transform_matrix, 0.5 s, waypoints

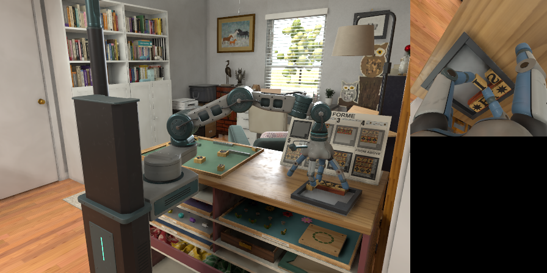R 398 -472 58, 0 -3 -100, 100 -8 0, 29, tips 0 -25 157, 105 0 152, 0 24 158, -104 0 152. Base. Camera -655 -725 500, 78 57 -26, 59 -81 -1
matrix: 0.084 0.996 -0.004 0.398 0.996 -0.084 -0.032 -0.472 -0.032 -0.001 -0.999 0.058; gripper: 0.029; thumb: 0.000 -0.025 0.157; index: 0.105 0.000 0.152; middle: 0.000 0.024 0.158; ring: -0.104 0.000 0.152
base: 0.000 0.000 0.000

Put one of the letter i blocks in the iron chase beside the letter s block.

matrix: 0.083 0.996 -0.004 0.399 0.996 -0.084 -0.032 -0.471 -0.032 -0.001 -0.999 0.032; gripper: 0.015; thumb: 0.000 -0.022 0.156; index: 0.108 0.000 0.150; middle: 0.000 0.017 0.156; ring: -0.108 0.000 0.150
